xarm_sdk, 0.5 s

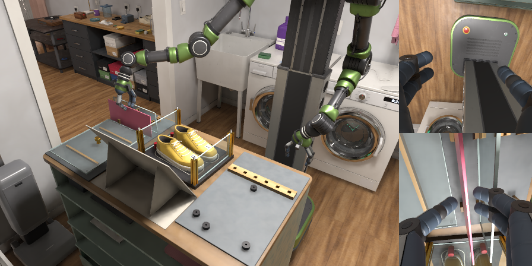R 512 -668 999, -8 1 -100, -100 0 8, 20, tips 0 -19 145, 12 18 146, -12 18 146. L 186 140 827, 0 0 -100, 0 -100 0, 83, tips 0 51 145, 12 -49 147, -12 -50 146. Base. Camera 1411 441 1748, -67 -49 -55, -59 81 0
right.set_servo_cartesian([511.8, -668.2, 999.2, 175.5, 0.3, -90.2])
right.set_gripper_position(137)
right.move_thumb(0.0, -19.2, 145.2)
right.move_index(11.5, 18.2, 146.4)
right.move_middle(-11.5, 18.5, 146.3)
left.set_servo_cartesian([186.0, 140.1, 827.2, -179.8, 0.2, 0.0])
left.set_gripper_position(562)
left.move_thumb(0.0, 51.0, 145.1)
left.move_index(11.5, -49.4, 146.6)
left.move_middle(-11.5, -49.5, 146.4)
base.move(0.0, 0.0, 0.0)

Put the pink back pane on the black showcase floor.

right.set_servo_cartesian([512.8, -667.6, 990.9, 175.6, 0.1, -90.0])
right.set_gripper_position(138)
right.move_thumb(0.0, -19.6, 145.1)
right.move_index(11.5, 18.0, 146.4)
right.move_middle(-11.5, 17.7, 146.3)
left.set_servo_cartesian([186.0, 140.2, 827.1, -179.8, 0.2, 0.0])
left.set_gripper_position(563)
left.move_thumb(0.0, 51.3, 145.1)
left.move_index(11.5, -49.3, 146.5)
left.move_middle(-11.5, -49.6, 146.2)
base.move(0.0, -0.1, 0.0)
